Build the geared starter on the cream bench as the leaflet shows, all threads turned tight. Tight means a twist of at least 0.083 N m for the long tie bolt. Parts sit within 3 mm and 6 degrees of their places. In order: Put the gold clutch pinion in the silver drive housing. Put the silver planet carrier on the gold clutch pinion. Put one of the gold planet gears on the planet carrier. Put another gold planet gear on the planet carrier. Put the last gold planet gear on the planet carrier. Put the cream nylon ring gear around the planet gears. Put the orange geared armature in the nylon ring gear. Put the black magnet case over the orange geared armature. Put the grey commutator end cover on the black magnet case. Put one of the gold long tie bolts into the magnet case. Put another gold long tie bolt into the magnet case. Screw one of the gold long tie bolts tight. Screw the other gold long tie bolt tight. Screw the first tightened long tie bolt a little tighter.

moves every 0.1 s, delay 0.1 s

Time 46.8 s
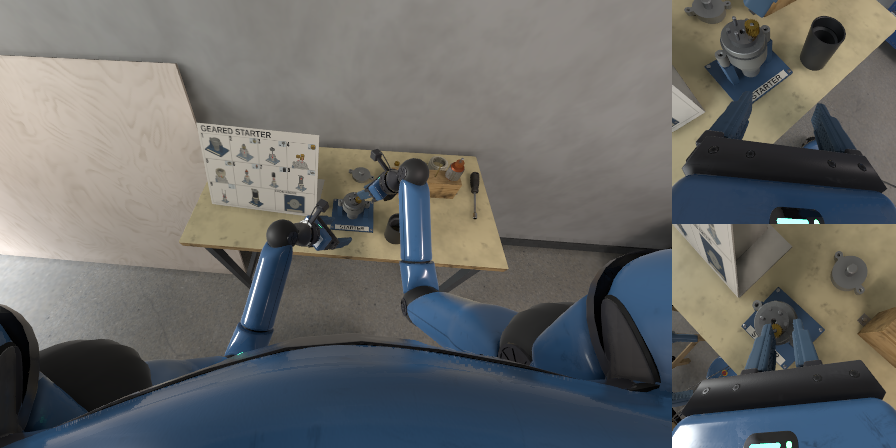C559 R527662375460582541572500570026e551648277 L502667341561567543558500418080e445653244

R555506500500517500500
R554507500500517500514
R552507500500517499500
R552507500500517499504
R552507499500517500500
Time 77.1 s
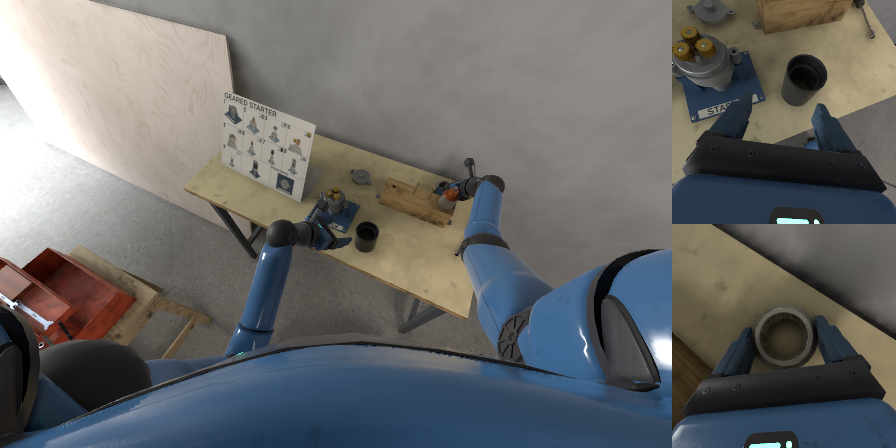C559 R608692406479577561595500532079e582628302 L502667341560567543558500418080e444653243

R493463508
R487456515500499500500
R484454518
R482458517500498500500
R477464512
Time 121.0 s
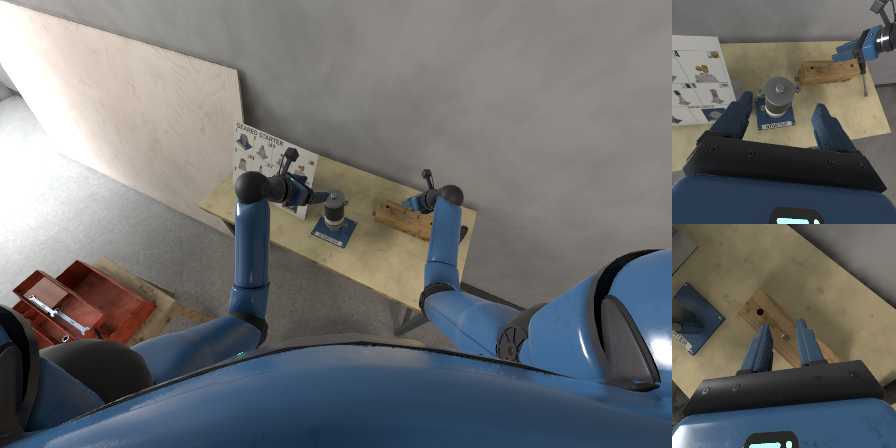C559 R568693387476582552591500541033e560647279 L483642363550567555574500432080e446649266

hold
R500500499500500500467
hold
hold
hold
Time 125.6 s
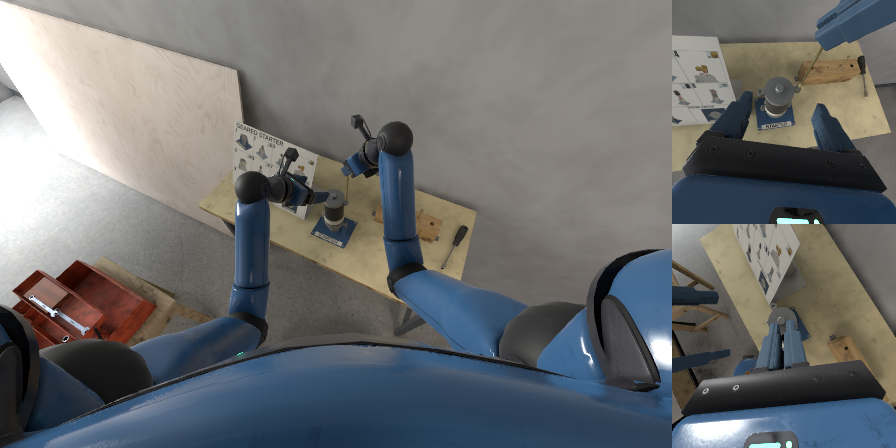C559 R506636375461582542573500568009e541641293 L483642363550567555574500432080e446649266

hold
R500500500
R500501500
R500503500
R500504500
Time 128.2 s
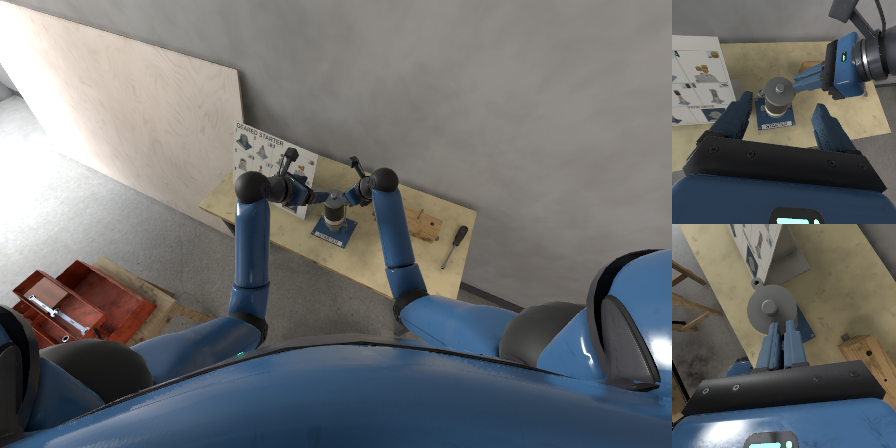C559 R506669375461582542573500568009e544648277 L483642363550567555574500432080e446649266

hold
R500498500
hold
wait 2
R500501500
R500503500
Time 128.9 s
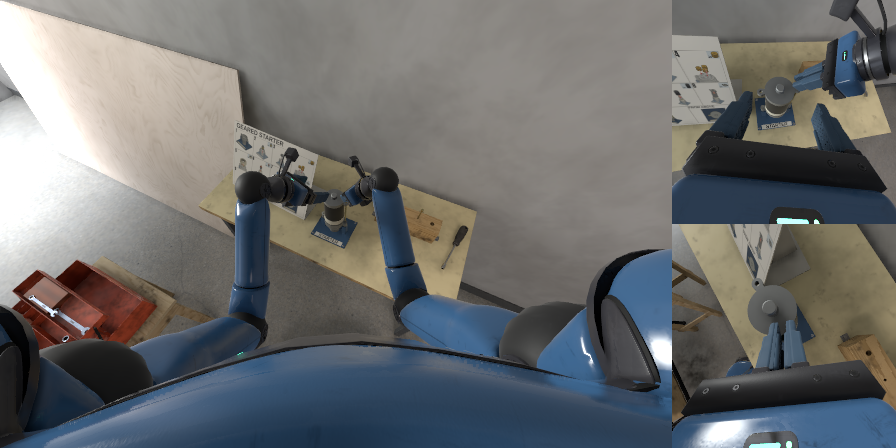C559 R506669376461582542573500568009e544648277 L483642363550567555574500432080e446649266

R500505499
R500505499
R500505500
R500505500
R500504500
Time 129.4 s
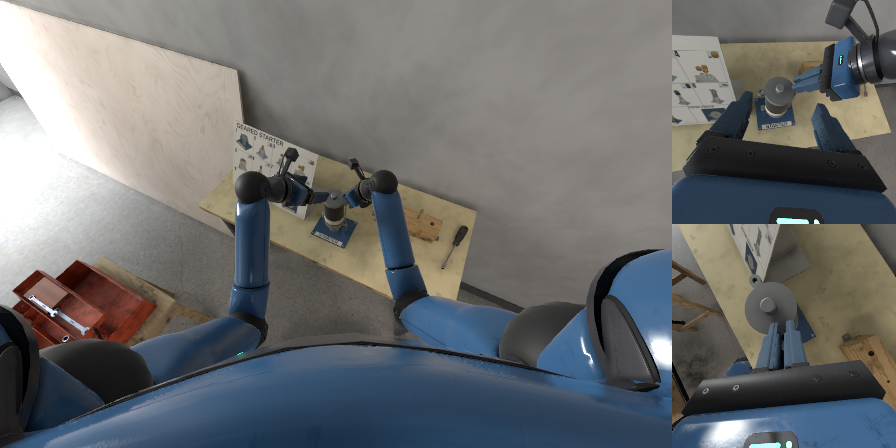C559 R506672376461582542573500568009e544648277 L483642363550567555574500432080e446649266

R500502499
hold
hold
R500500499
R500499499500500500513
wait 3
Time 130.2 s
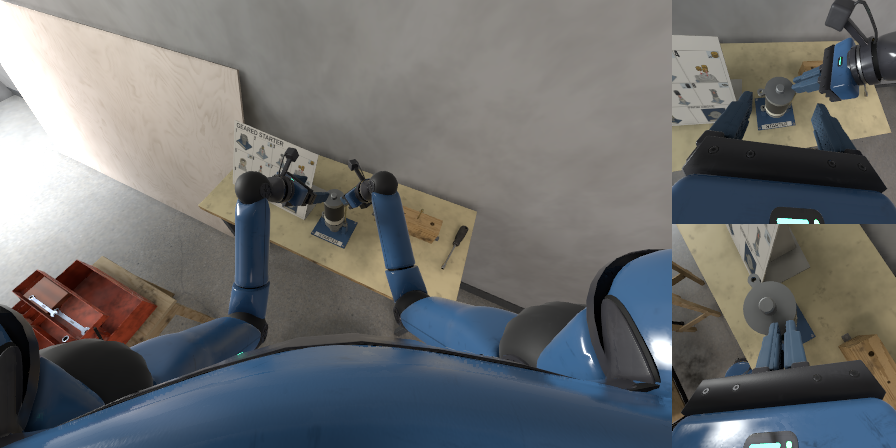C559 R506672375461582542573500568022e545648276 L483642363550567555574500432080e446649266

hold
hold
hold
R500490500
R500482500
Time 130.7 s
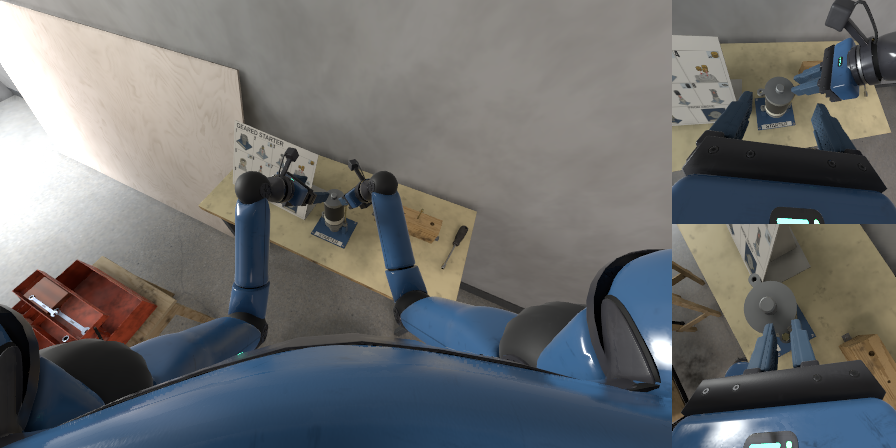C559 R506670375461582542573500568022e544648277 L483642363550567555574500432080e446649266

R500486500
hold
hold
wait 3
R500501499
hold
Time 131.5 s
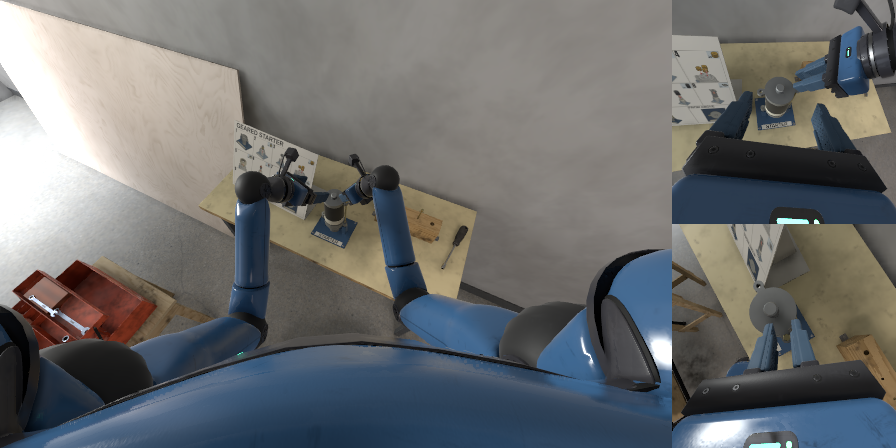C559 R506667375461582542573500568022e544648278 L483642363550567555574500432080e446649266

hold
hold
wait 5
R520501501500502500500
R540503502501505501503
R548506502501506501500
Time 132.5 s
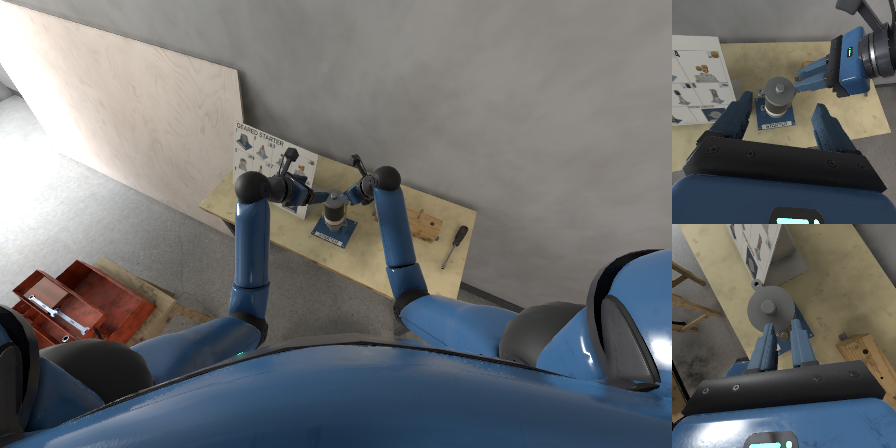C559 R515668376462581544576500565022e547648276 L483642363550567555574500432080e447649266

R550508503501506501500
R550511503502506501500
R550514502502506501504
R549515502501506501500
R548514503501506500500
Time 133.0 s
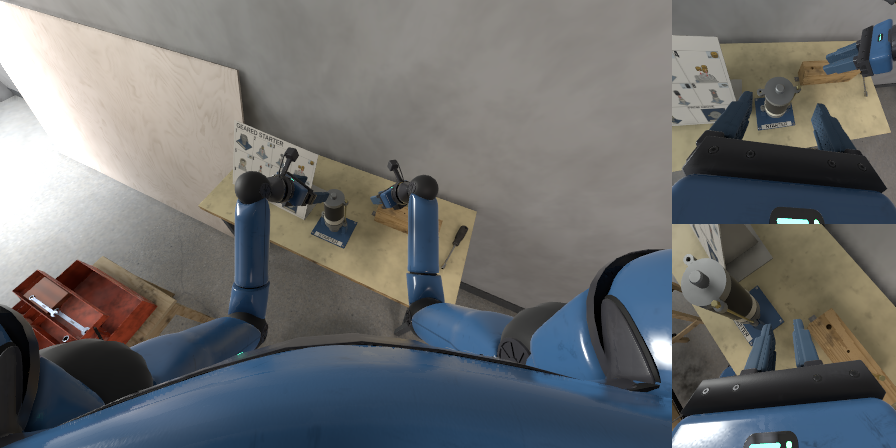C559 R540673377465579550582500557026e553650271 L483642363550567555573500432080e446649266

R548514502501506500500
R547513502502506501504
R548513503502506501500
R548513503501506500500
R548514502501506500500
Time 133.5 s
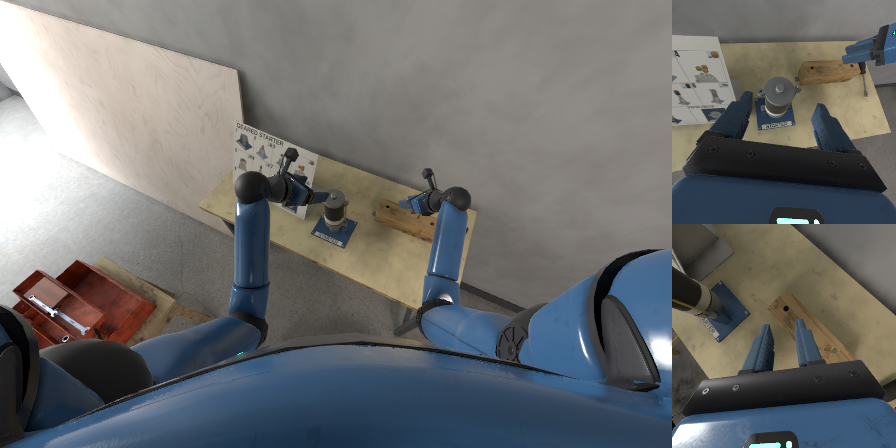C559 R567681378469578555588501548030e560649272 L483642363550567555573500432080e446649266

R544513502501505500500
R527507501501503500500
R508502500
hold
hold
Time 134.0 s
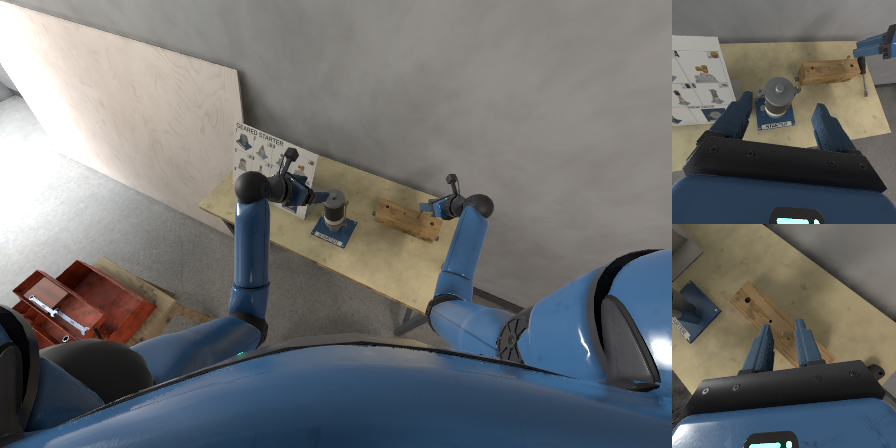C559 R582686379472576558591500542030e563648273 L483642363550567555574500432080e446649266

hold
hold
R499509503
R498518506
R498517505
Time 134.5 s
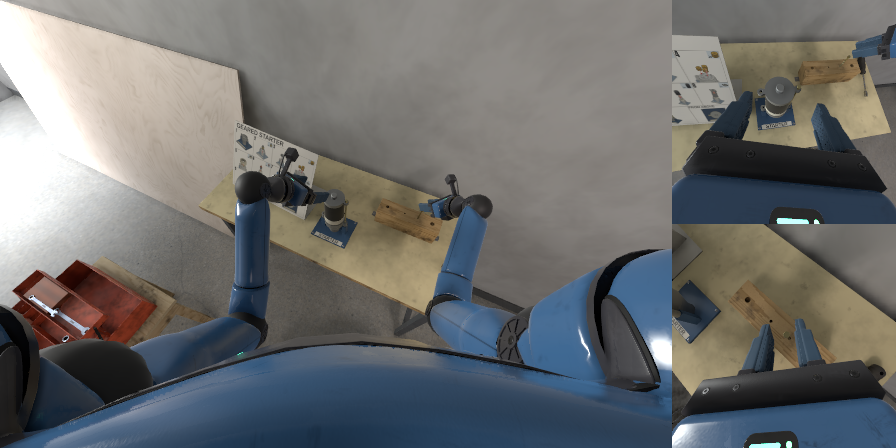C559 R581689380472577558591500542030e563648274 L483642363550567555574500432080e446649267

R499512502500501499500
R499506500
R499501499500500500500
hold
R500500500500500500469
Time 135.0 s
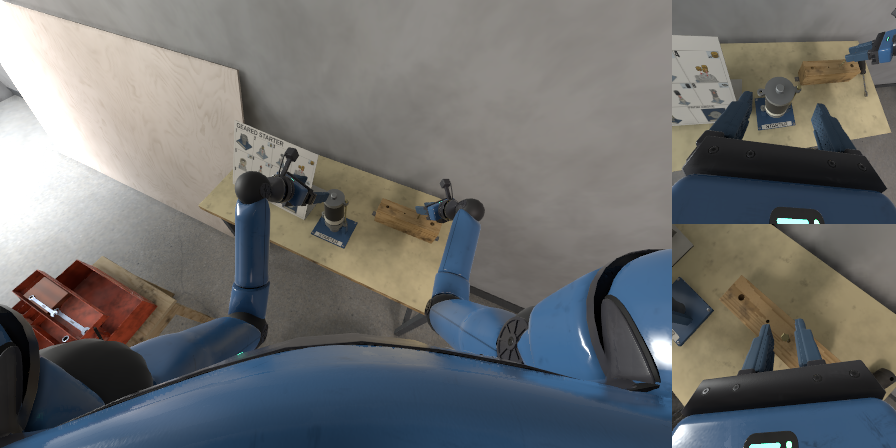C559 R581693381473577558591500542030e563648274 L483642363550567555574500432080e446649267

R500500500
hold
hold
hold
hold
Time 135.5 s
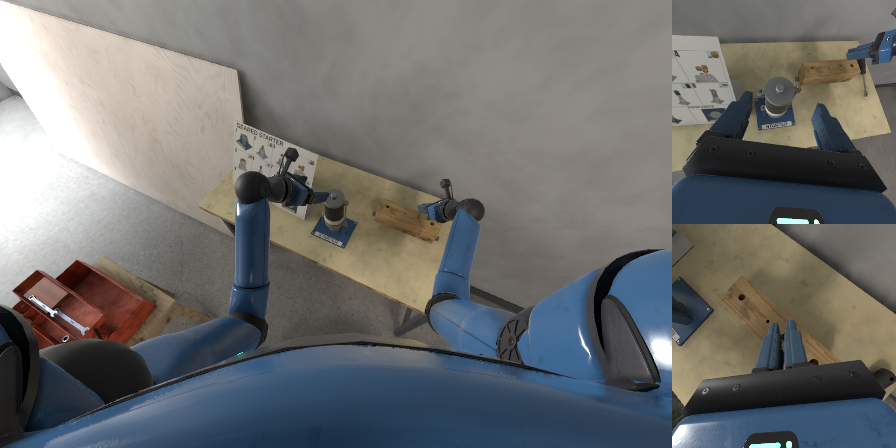C559 R581693381473577558591500542009e563648274 L483642363550567555574500432080e446649266

hold
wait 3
R500483500
R500466500
R500461500
R500461500
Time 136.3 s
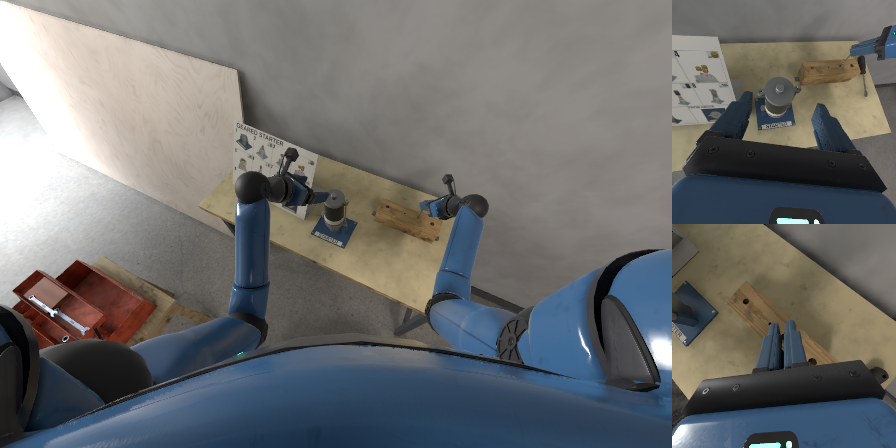C559 R581682381473577558591500542009e563648275 L483642363550567555574500432080e446649266

R500461500
R500462500
R500462500
R500464501
R500478500
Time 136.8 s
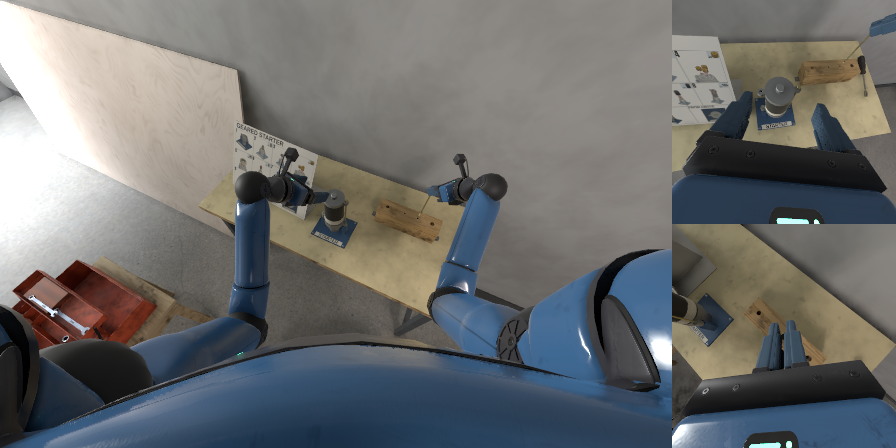C559 R581661381474577558591500542009e565646279 L483642363550567555574500432080e446649266

hold
hold
hold
hold
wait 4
R480488501500497500500
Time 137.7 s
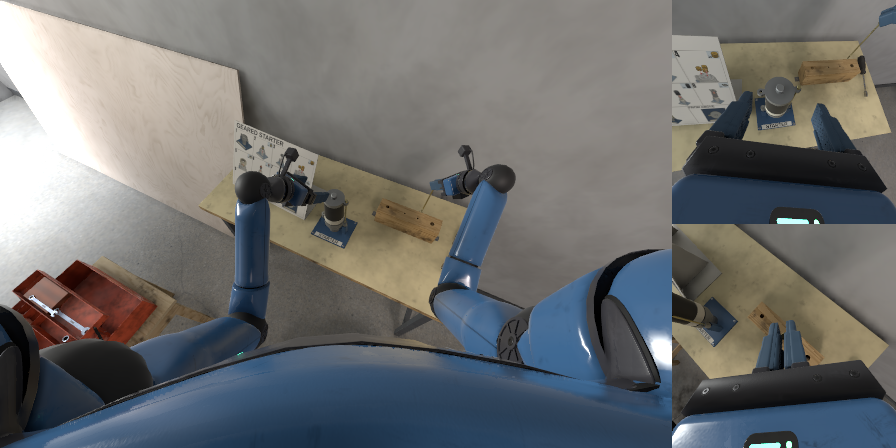C559 R580658381473577558591500542009e566646280 L483642363550567555574500432080e446649266

R461476502500495500500
R455472502500494500500
R455472502500494501500
R455473502500494501500
R456473502500493500500
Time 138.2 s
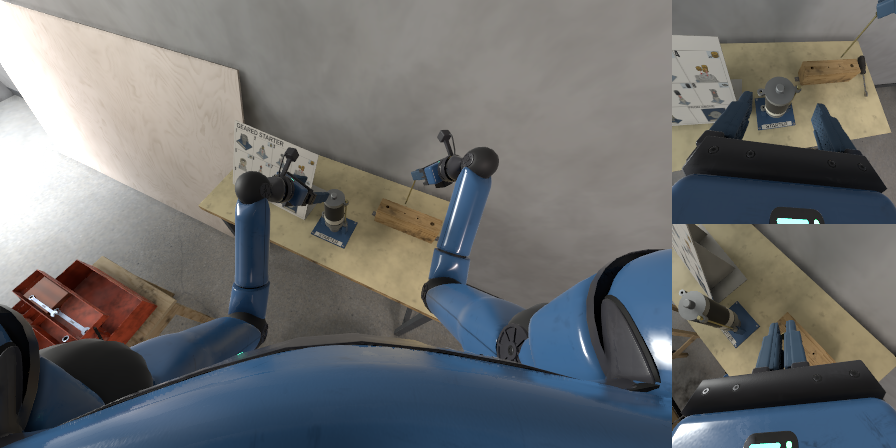C559 R557645382467577555586500551009e561644285 L483642363550567555574500432080e446649266

R456474502500493500500
R456475502500494501500
R454478502500494501500
R453482503500494500500
R452487502500493500500
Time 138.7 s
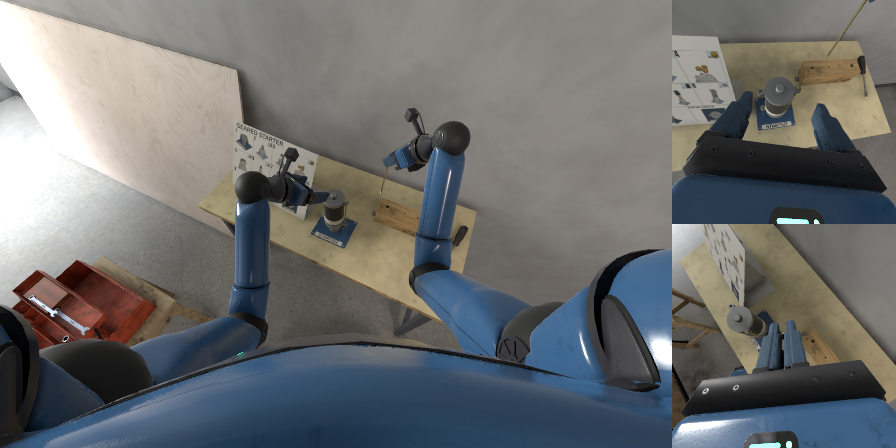C559 R532632384461577551579500561009e552640294 L483642363550567555574500432080e446649266

R450491502500493500500
R450495502500494500500
R450497502501494500500
R449499502501494501500
R448499502500494501500
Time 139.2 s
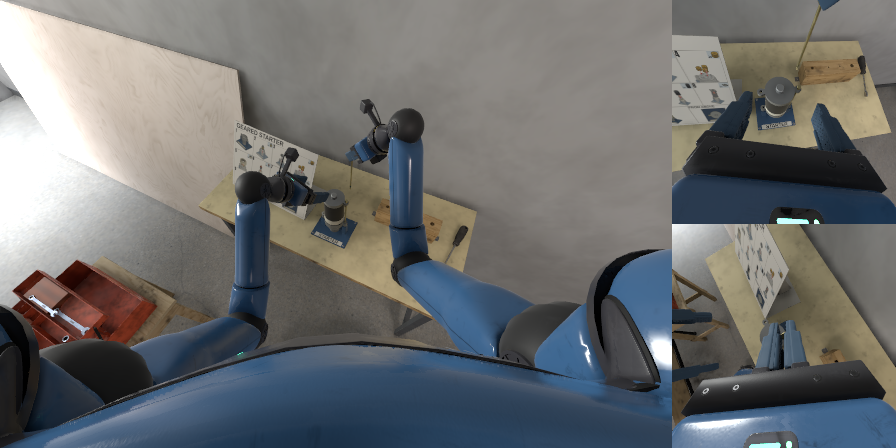C559 R503630385455577546571500570009e541637299 L483642363550567555574500432080e446649266

R448499502500494500500
R452501502500495500500
R471511501
R492517500
R502513499
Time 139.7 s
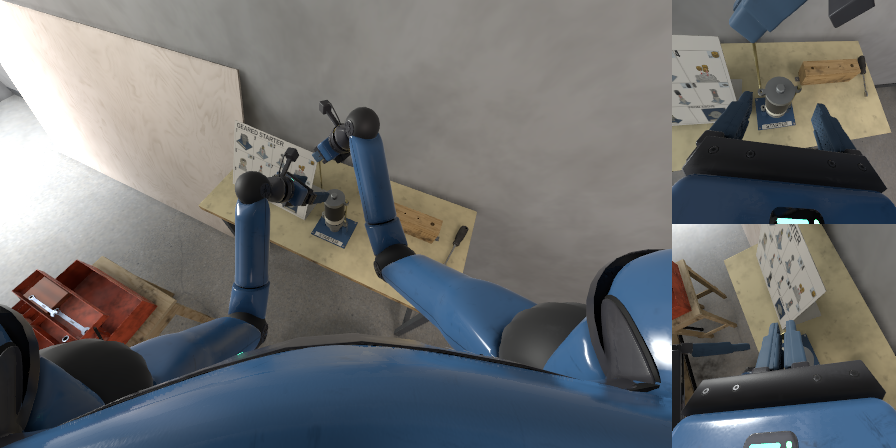C559 R484634386452577542566500575009e534635299 L483642363550567555574500432080e447649266

hold
hold
R500500500
hold
R499501500
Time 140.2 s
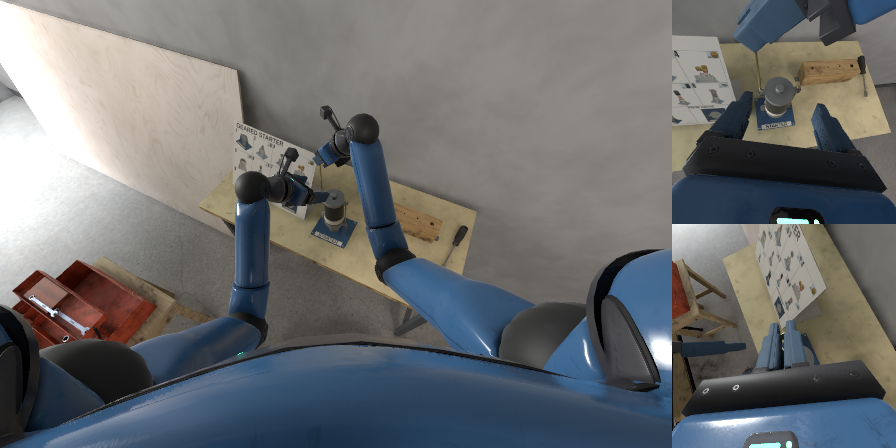C559 R484635386452577542566500575009e534635299 L483642363550567555574500432080e446649266

R501502500
R501504500
R501504500
R500504499
R500503499
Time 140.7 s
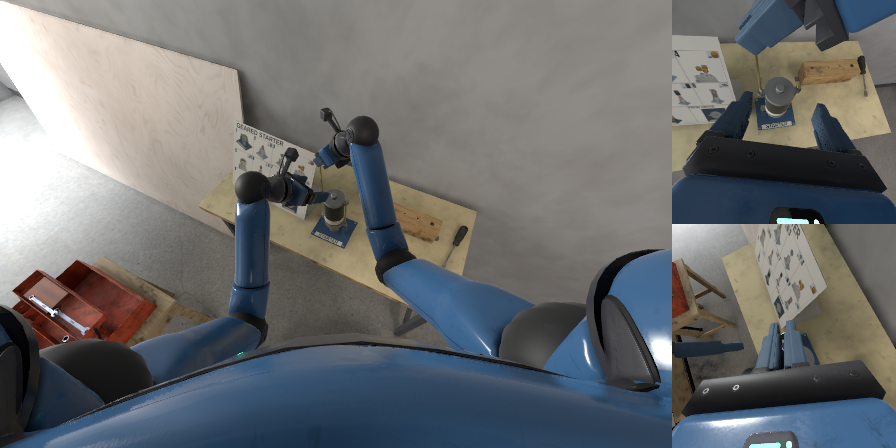C559 R484637386452577542566500575009e534636298 L483642363550567555574500432080e446649266

R500503500
R500503500
R500502500
hold
hold
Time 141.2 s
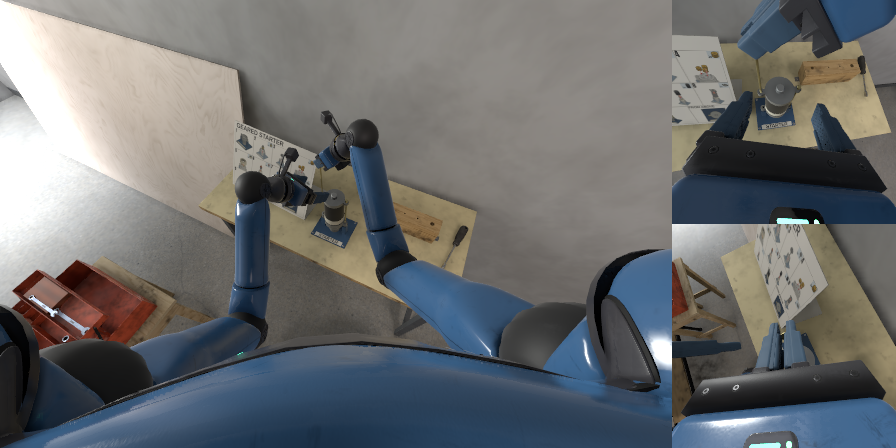C559 R485639386452577542566500575009e534636297 L483642363550567555574500432080e446649266

R500514500
R500528500
R500533499
R500533499
R500533499
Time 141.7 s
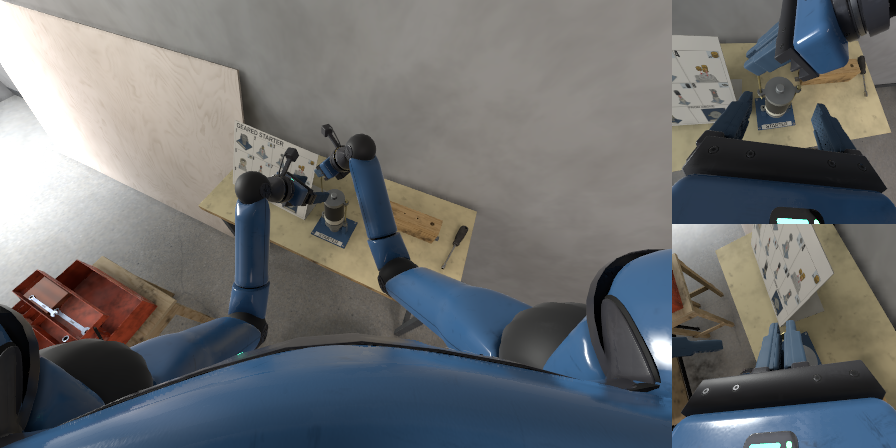C559 R484652386452577542566500575009e536640292 L483642363550567555574500432080e446649266

R500532500
R500533500
R500530500
R500518499
R500505499
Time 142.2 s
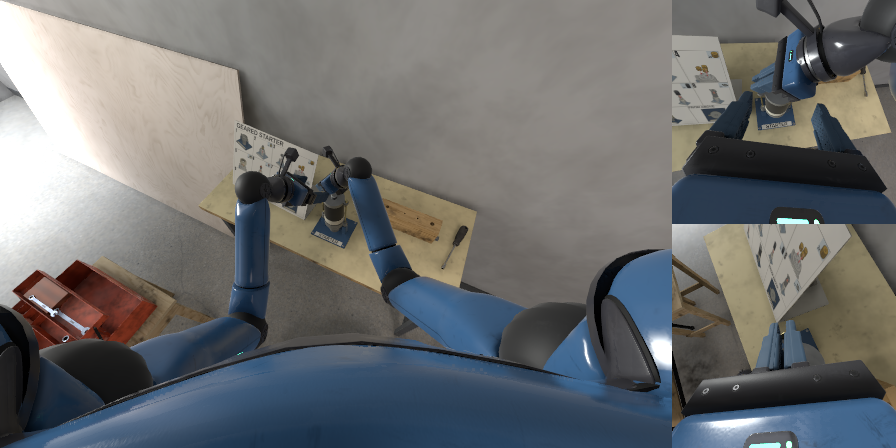C559 R484668386452577542566500575009e537643288 L483642363550567555574500432080e446649266

hold
hold
R500499500
hold
R500499500
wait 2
R500500500
R500502500
R500503500
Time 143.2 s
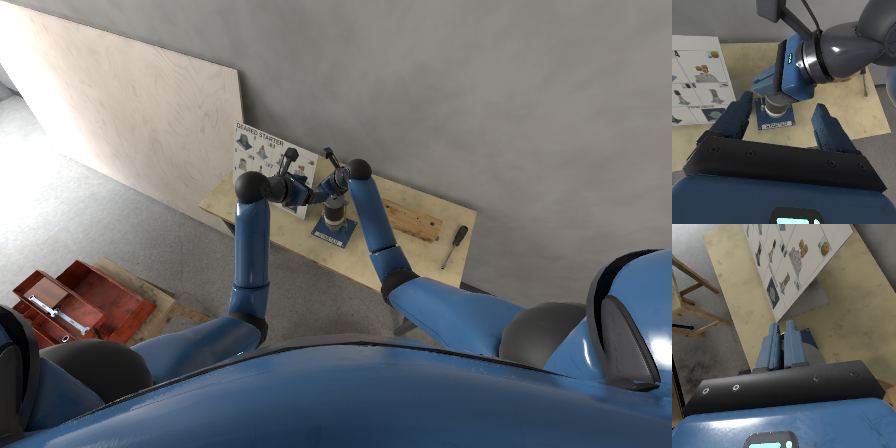C559 R484669386452577542566500575009e537643288 L483642363550567555574500432080e446649266

R500504500
R500504500
R500504499
R500504499
R500504500
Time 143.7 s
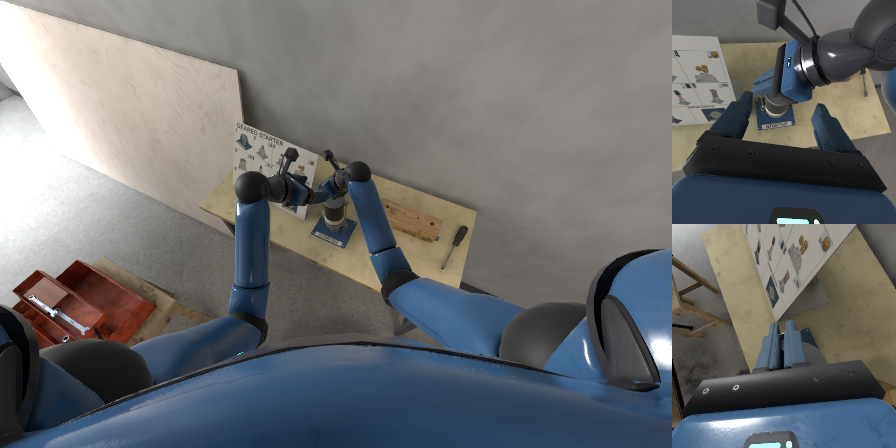C559 R484671386452577542566500575009e537643287 L483642363550567555574500432080e446649266

R500500500
hold
hold
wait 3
R500498500500500500513
hold
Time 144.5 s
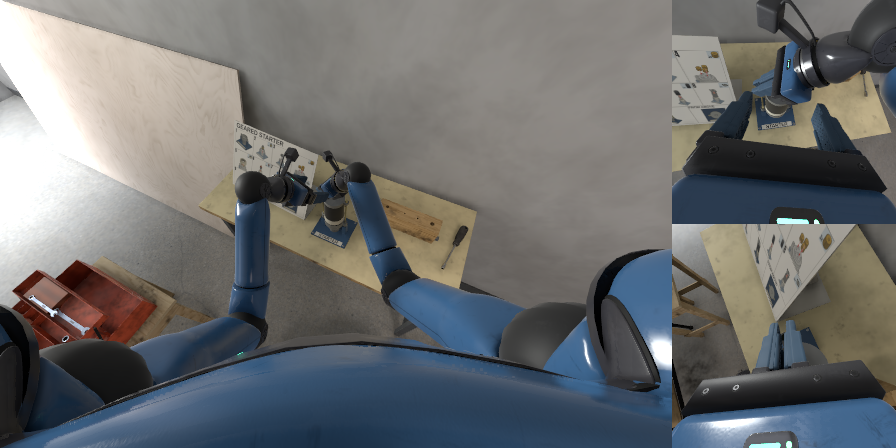C559 R484671386452577542566500575009e537643287 L483642363550567555574500432080e446649266

R500498500501500500500
hold
hold
hold
hold
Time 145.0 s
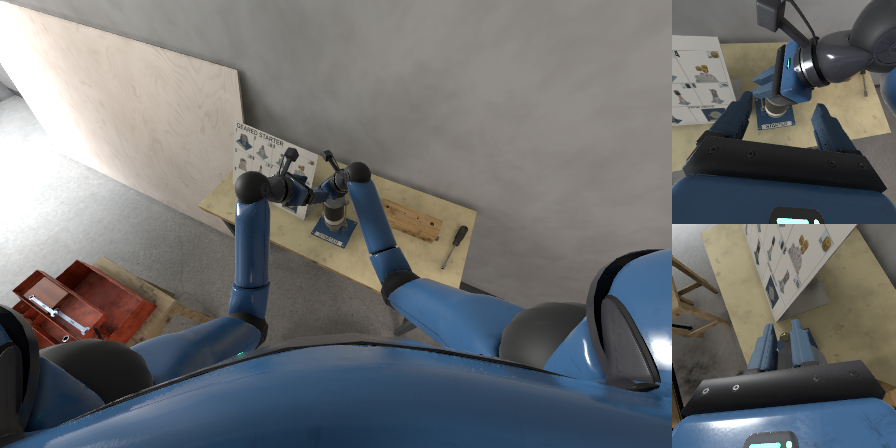C559 R484671386452577543566500575022e537643287 L483642363550567555574500432080e446649266

hold
R501500499
hold
R500500499
hold
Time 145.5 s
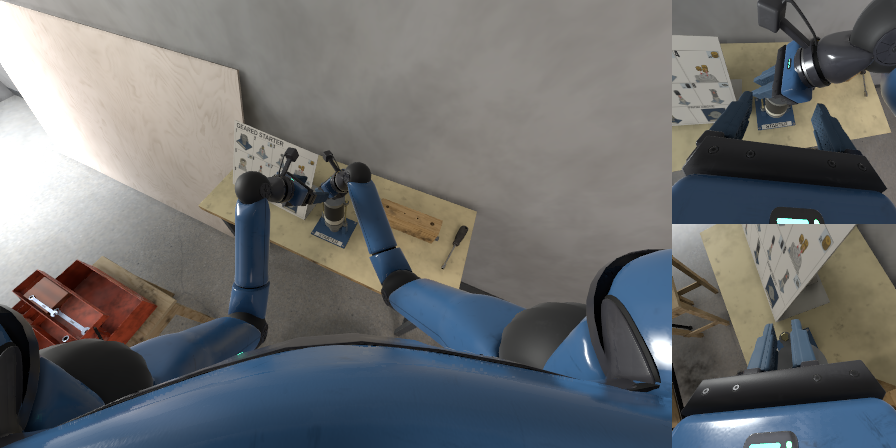C559 R484671386452577543566500575022e537643287 L483642363550567555574500432080e446649266

R500500500
hold
R500493500
R500484499
R494485484500497500500
R486494463500494501500
R484504452501492501500
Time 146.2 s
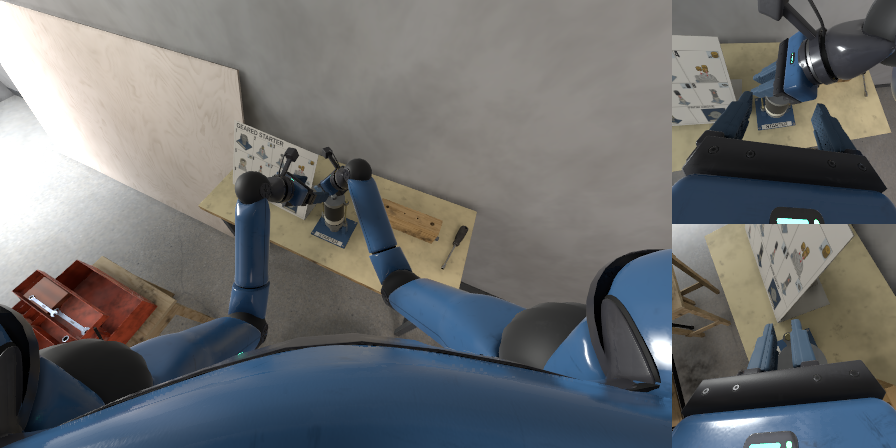C559 R483666381450577541564500577022e538645283 L483642363550567554573500432080e446649266

R483508448501491501519
R486515446504493501500
R502498507501502499500 L500500501500500500500
R508492523
L500503505502496501500
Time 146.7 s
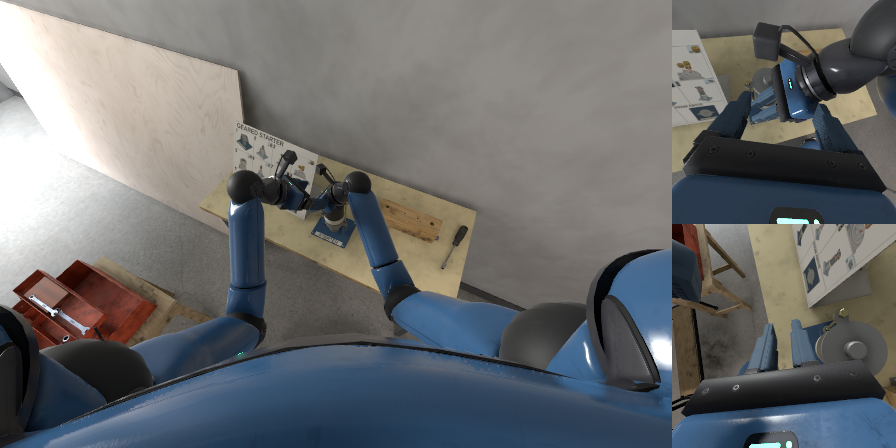C559 R478670368442577526552511585026e538645283 L484641358556569546566496425082e445649268

L501504495500499501505
hold
R505497500504502499500
R523491507504504498500
R541486513505507497503 L500500501500500500495
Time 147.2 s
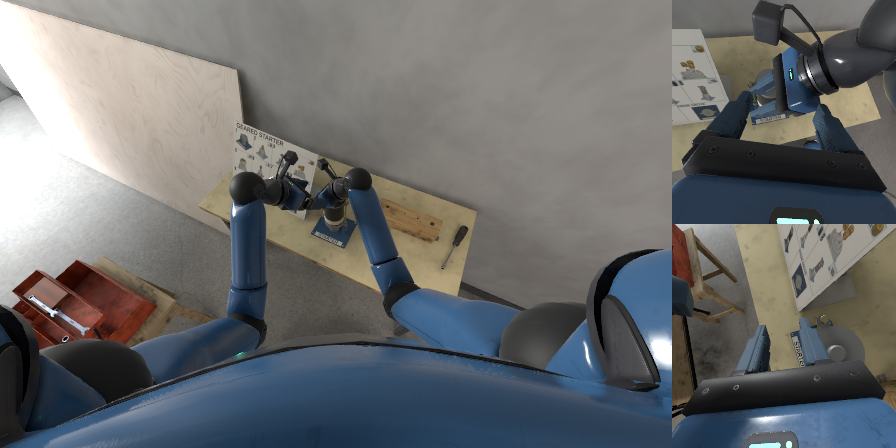C559 R482667373446577534557504582041e540646281 L484642358554569548568498427085e446649266

R548486511504509496500 L500500502500500500500
R550489505503509496512
R550492495501509498500
R549495488499510499509 L500501500499500501500
R549497483499511499500 L501509508495500506500
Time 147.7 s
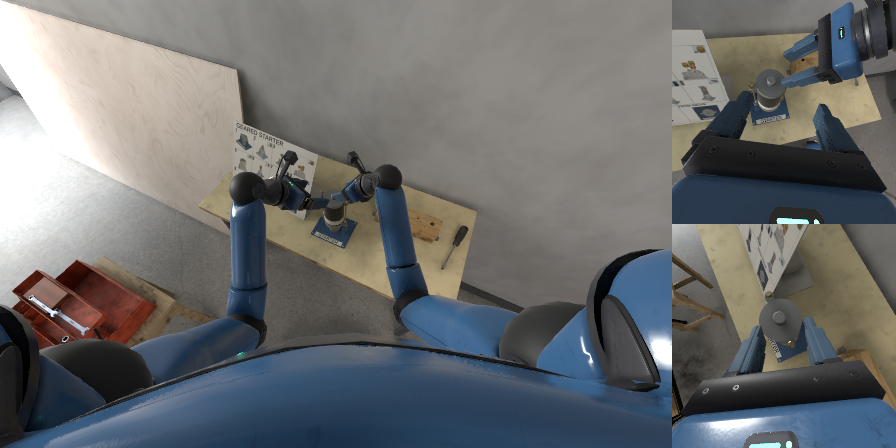C559 R509661374457578546570497571060e547649274 L483642358554569548568498427085e446649266

R550499481499511499509 L502516516491500511500
R550500482498511499500 L502519520489500513481
R551500483498512499509 L502520521488500514471
R551500482498513500500 L502519520488500514500
R545499482499512500500 L501517519489500513490
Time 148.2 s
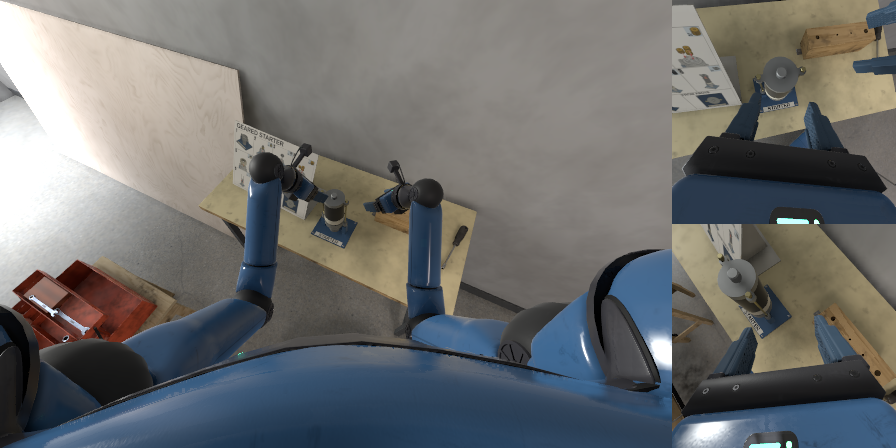C559 R537660364469579552584497554080e552652261 L484652368537587533568499427051e451642283

R526499489499507499500 L501517518489500513500
R507500496 L501517518489500513490
L500518519489500513500
R499501501500500500500 L500518520489500513490
L501517520489500513500
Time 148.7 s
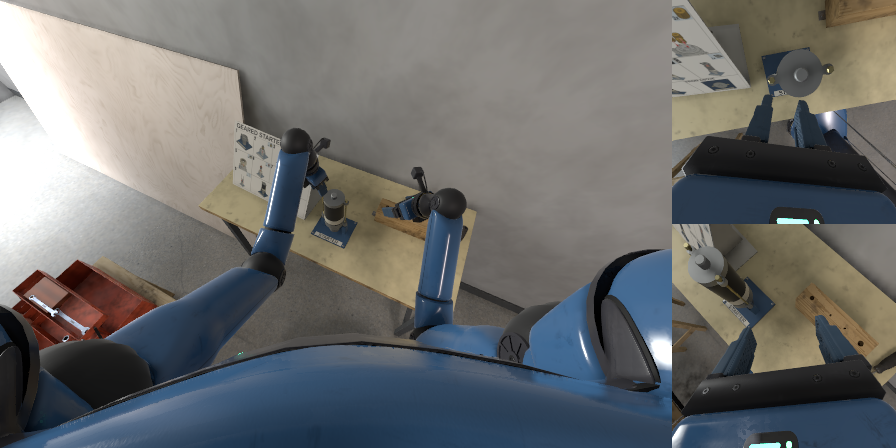C559 R546660360474580554588498547080e552652259 L485662379514598513568500427024e459629300

L501516517490500512500
R500499500 L501514508495500507500
L500513501499500502500
L499513498
L499512499
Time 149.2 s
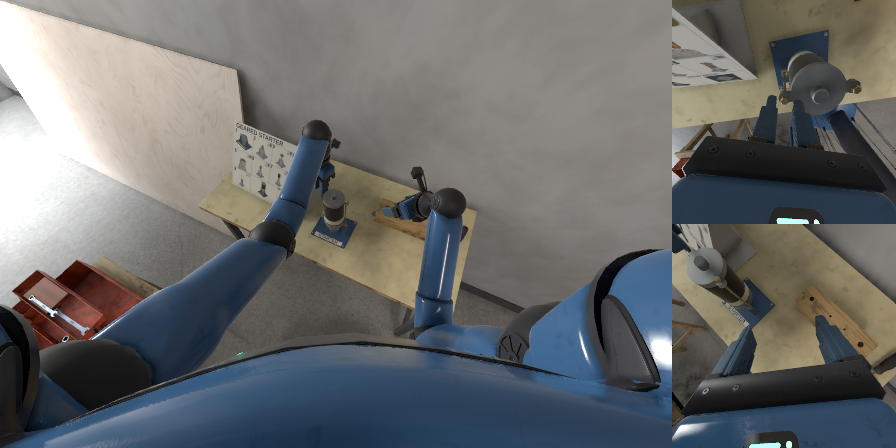C559 R546660360474580554588498547080e552652259 L485670384500600501568501427021e463620307

hold
L500502501
hold
hold
L500499499
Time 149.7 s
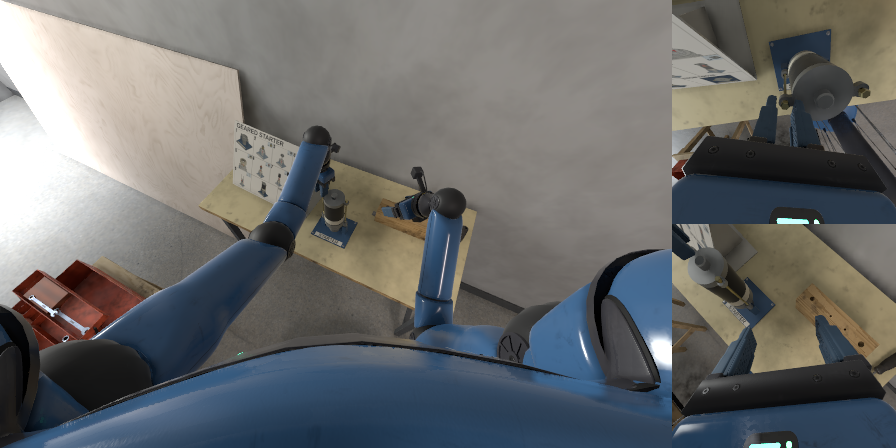C559 R546660360474580554588498547080e552652259 L485673384500600501568501427021e463620307

L500499499500500500495
L500500499
L502501500499502500500
L502502500499502500481
hold
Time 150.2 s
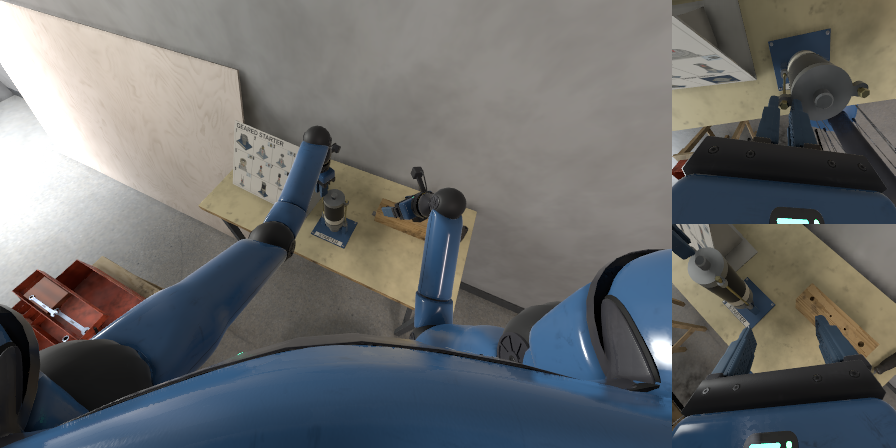C559 R546660360474580554588498547080e552652259 L486673384500600500567500426011e463619308

hold
hold
L501501499500505500500
L501501499500526500500
L501501499499546500500
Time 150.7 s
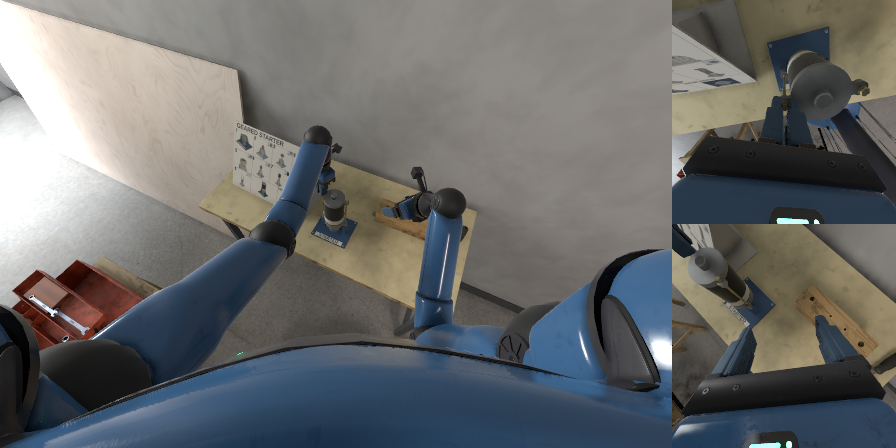C559 R546660360474580554588498547080e552652259 L486673384500600501545501411010e463620307

L501501499499553500500
L501501498499554499500
L501501498499555500500
L501501497500555500500
L502501497499555500500
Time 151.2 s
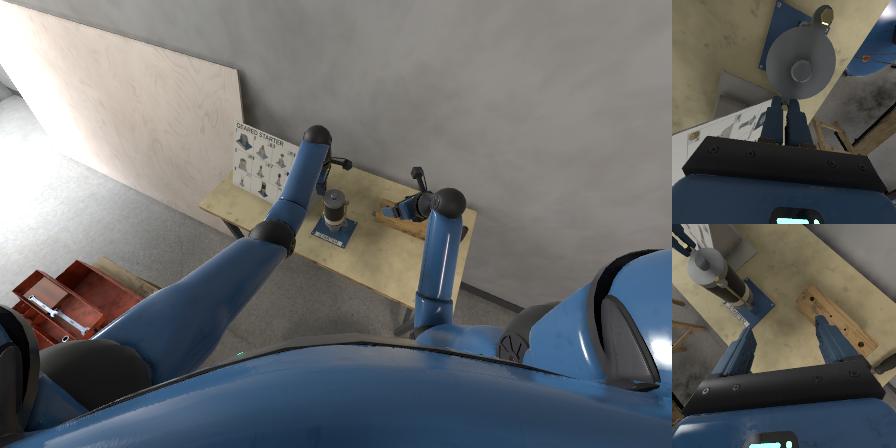C559 R546660360474580554588498547080e552652259 L486673385500600501455501411010e463619307

L501501496499555500500
L501500496499555500500
L501500496499555500500
L501500496499555500500
L500500495499556500500
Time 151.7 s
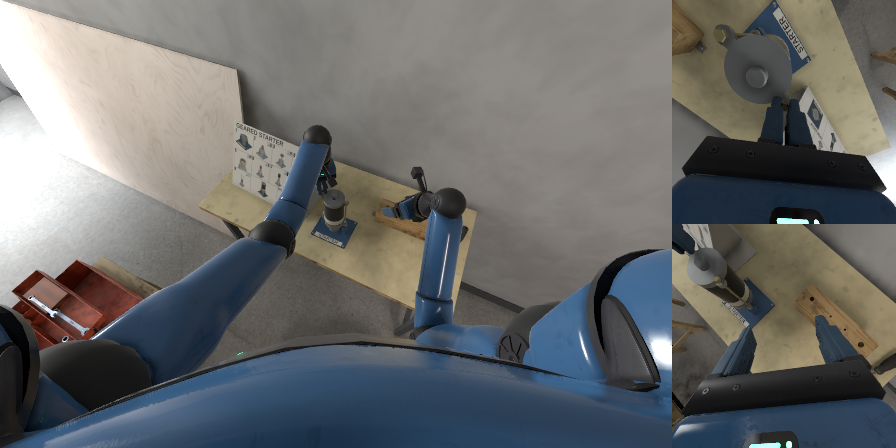C559 R546660360474580554588498547080e552652259 L486673385500600501400501494010e463619307

L500500495499555501500
L499500495499555501500
L499500495499555501500
L499500496499555501500
L498500496499555501500
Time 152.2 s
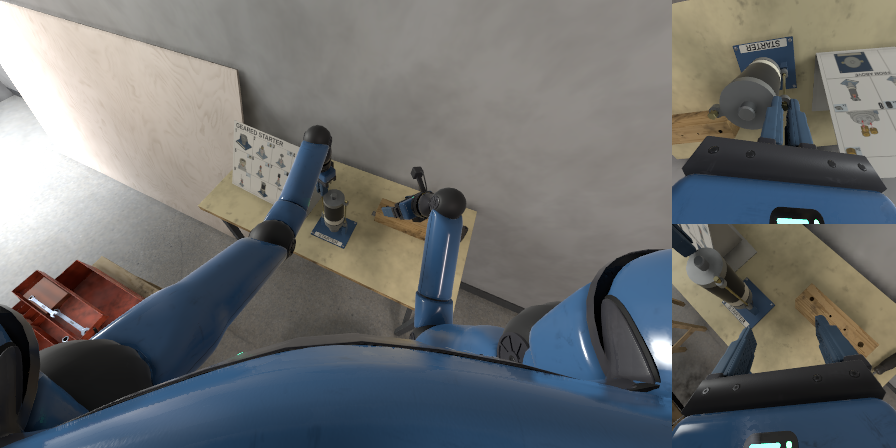C559 R546660360474580554588498547080e552652259 L486673385500600501445500584010e463619307

L498500496499555500500
L498500497499555501500
L498500497500555501500
L497500497500554500500
L497500498500555500510
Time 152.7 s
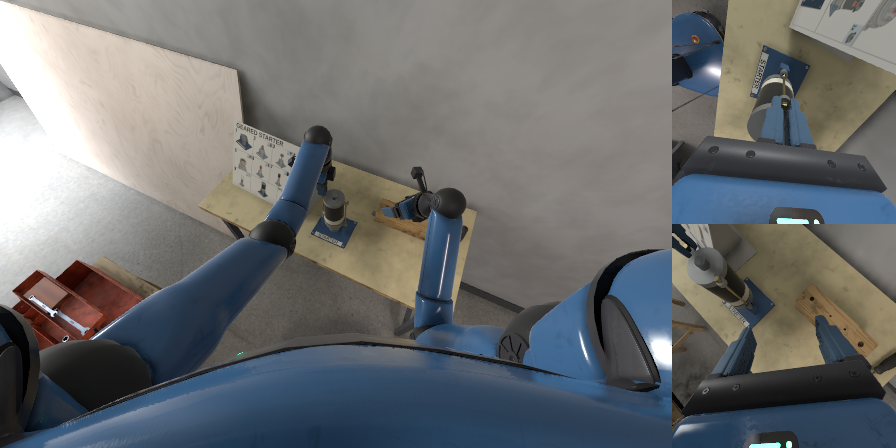C559 R546660360474580554588498547080e552652259 L486673384501600500545499589010e463619307

L498500498500555501507
L498500499500549501500
L498500499500529500500
L499499500500509500500
hold
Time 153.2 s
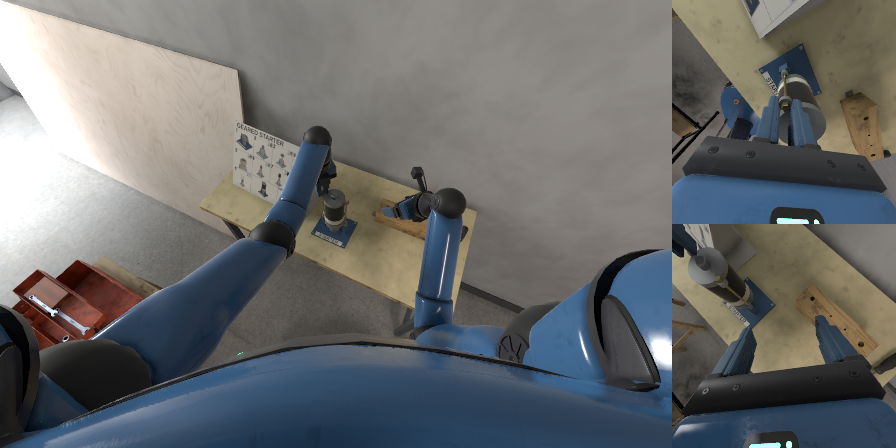C559 R546660360474580554588498547080e552652259 L486673384500600500591500541017e463620307

L501500500500500500500
hold
hold
hold
L499499500500496500500
